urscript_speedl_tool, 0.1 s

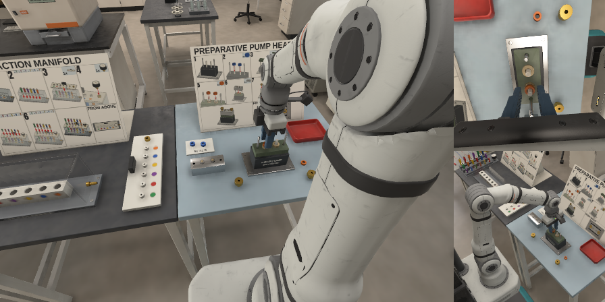R 121 467 468, 1 100 0, 18 0 -98, 27. Camera 1423, 0 74 67, 100 0 0

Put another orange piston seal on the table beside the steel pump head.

speedl(in_tool([0.001, 0.004, 0.013, 0.00, 0.00, 0.00]), a=5)
rq_move(193)
